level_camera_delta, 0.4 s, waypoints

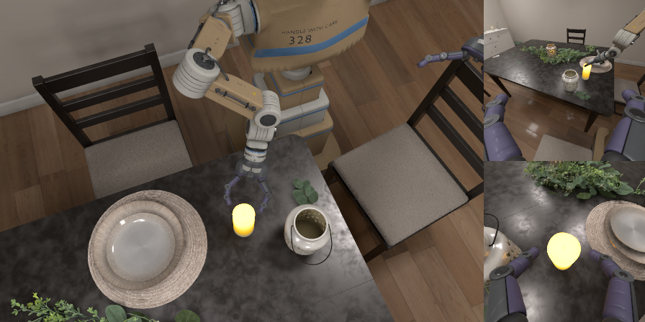R 7 1121 366, -17 72 -67, -97 -1 23, 80, tips 0 -49 146, 0 48 147. L 521 852 583, -65 38 -66, -71 0 70, 126, tips 0 94 133, 0 -94 134. Camera 1294, 0 91 41, 100 0 0

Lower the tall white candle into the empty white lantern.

R492534477500500500505t500498500i500503500 L499500500t500500500i500500500
